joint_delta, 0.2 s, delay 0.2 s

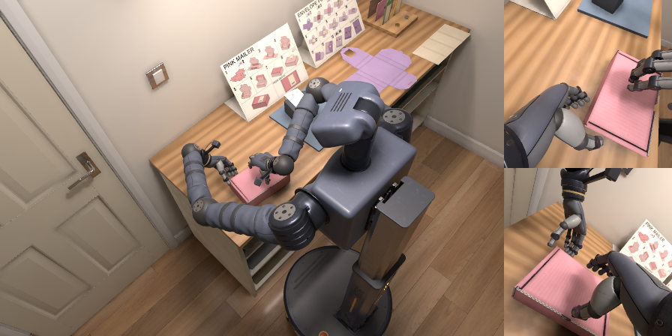R joints 80 9 -111 116 30 -95 119, 435 35 940, 15 0 -99, 99 -6 15, 82, tips 15 -1 124, 21 96 126, 4 97 125, -12 96 121, -27 95 107. L joints 62 22 -70 53 96 -83 -12, 535 109 893, -70 -2 -72, -50 74 46, 71, tips 15 -4 124, 21 -90 125, 4 -90 126, -13 -91 121, -27 -91 108. Torso joints 769. Base. Camera -248 535 2184, 48 -33 -82, -68 -73 -11

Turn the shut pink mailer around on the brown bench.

R503491434563404442546498t500500500i500499500m500498500r500499500l500501500 L533418481396480448330501t500500500i500500500m500500500r500500500l500499500 T501 B500500500
